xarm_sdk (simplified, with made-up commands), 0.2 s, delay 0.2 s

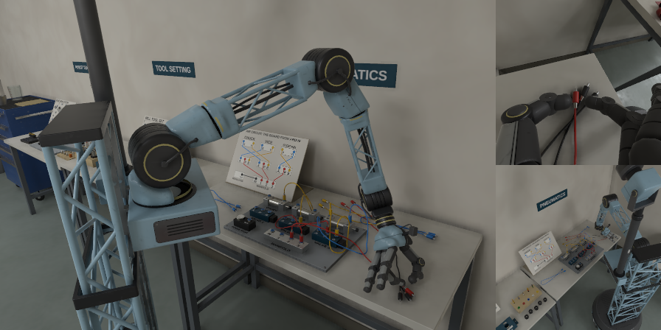R 717 -136 33, -2 -69 -72, -98 -12 15, 21, tips 0 -23 158, 30 124 157, 0 21 160, -30 125 157. Camera 58 -880 795, 23 90 -37, 96 -27 -6
arm.set_servo_cartesian([716.7, -136.3, 32.9, 168.5, -42.6, -74.9])
arm.set_gripper_position(115)
arm.move_thumb(0.0, -22.9, 158.1)
arm.move_index(30.3, 124.3, 156.8)
arm.move_middle(0.0, 21.0, 160.0)
arm.move_ring(-30.3, 124.8, 156.8)

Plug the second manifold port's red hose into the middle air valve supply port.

arm.set_servo_cartesian([717.5, -137.8, 11.3, 168.8, -42.6, -74.9])
arm.set_gripper_position(114)
arm.move_thumb(0.0, -22.4, 157.6)
arm.move_index(30.3, 123.6, 157.4)
arm.move_middle(0.0, 20.3, 160.2)
arm.move_ring(-30.3, 125.0, 156.5)
